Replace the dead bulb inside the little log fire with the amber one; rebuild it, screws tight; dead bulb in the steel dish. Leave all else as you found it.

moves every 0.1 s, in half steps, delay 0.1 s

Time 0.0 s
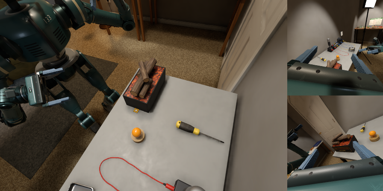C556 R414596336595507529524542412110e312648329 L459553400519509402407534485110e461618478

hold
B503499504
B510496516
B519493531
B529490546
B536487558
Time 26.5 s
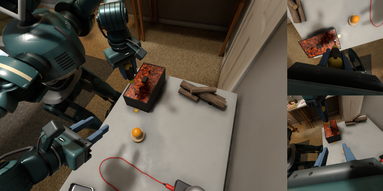C556 R458591291539557572588501452046e364577248 L477596341500600500430500429033e469539415

L499502497500380500500
L501500498500382500500
L501500498500382500500
L501500498500382500500e473468491
L500500500501380498500
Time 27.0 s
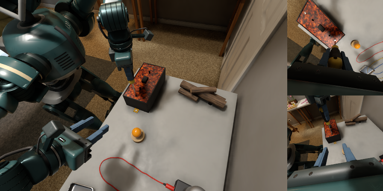C556 R458591291539557572588501452046e364577248 L477596341499600500530500405033e463532414

L500500500501382498500
L501500498501388498500
L501500498500430500500
L500500500500474500500
hold
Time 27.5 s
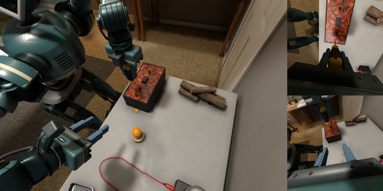C556 R458591291539557572588501452046e364577248 L477596340500600500587500451033e458527412

hold
L500494500
L500488500500508500500
L500488500500550500500
L500494500500596500500
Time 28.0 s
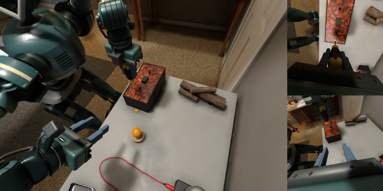C556 R458591291539557572588501452046e364577248 L477594340500600500573500431033e458527412

L500500500500618500500
L500500500500622500500
L499500502499622502500
L499500502499622502500e521526507
L500500500500622500500
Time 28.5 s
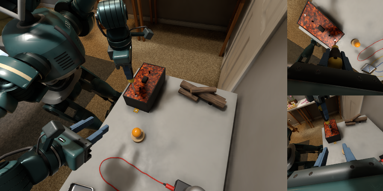C556 R458591291539557572588501452046e364577248 L477594341499600500481500402033e466535415

L498500499500622500500
L500500500499622502500
L501500503499622502500
L502500501500624500500
L500500500500624500500e513522500
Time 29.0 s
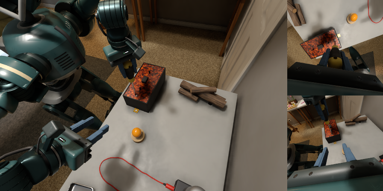C556 R458591291539557572588501452046e364577248 L477594341500600500401500484033e471543415

L500500500499624502500
L500500500499622502500
L500502500499622502500
L500500500500624500500
L501500498500624500500e506516501
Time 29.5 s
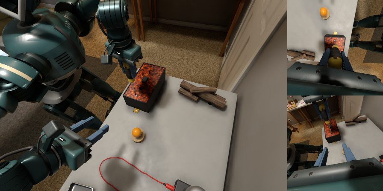C556 R458591291539557572588501452046e364577248 L477594341500600500434500575033e474549415

L501500498500622500500
L501500498500624500500
L500500500499624502500
L500500500499624502500
L500500500500614500500
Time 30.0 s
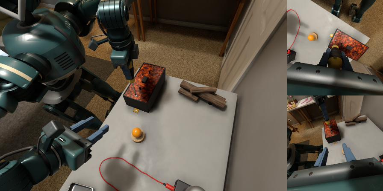C556 R458591291539557572588501452046e364577248 L477594341500600500548500588033e476554415

L499506497500572500500
L498512499500520500500
L500510500500456500500
L499504502500406500500e495484504
L499502502500380500500
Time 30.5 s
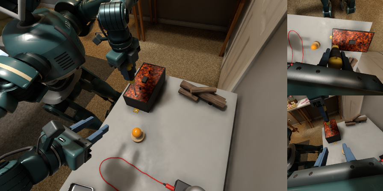C556 R458591291539557572588501452046e364577248 L477596341500600500537500593033e476555415

L499502502501376498500
L500502500502378501500
L500502500502378501500
L499502502500376500500e491476504
L497502501501376498500
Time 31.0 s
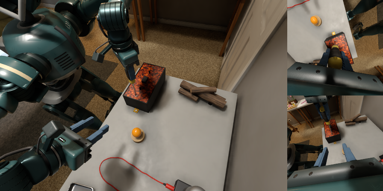C556 R458591291539557572588501452046e364577248 L477595341500600500425500566033e474549415

L497502501500376500500
L500502500502376501500
L500502500500378500500
L498502499500378500500e485472499
L498502499500378500500
